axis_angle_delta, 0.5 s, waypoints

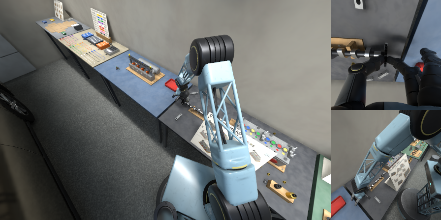R 741 323 85, 25 -9 -97, 35 94 0, 1, tips 0 -14 175, 30 98 175, 0 10 177, -30 95 176. Base. Camera 8 229 938, 54 20 -82, 35 -94 0

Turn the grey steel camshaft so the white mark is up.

position: 0.8 -0.3 0.2; rotation: 0.35 0.94 0.01 12.7; gripper: 0.0; thumb: 0.0 1.2 -0.5; index: 0.0 -0.3 0.2; middle: 0.0 -1.8 -0.9; ring: 0.0 -0.1 0.0
base: 0.0 0.0 0.0
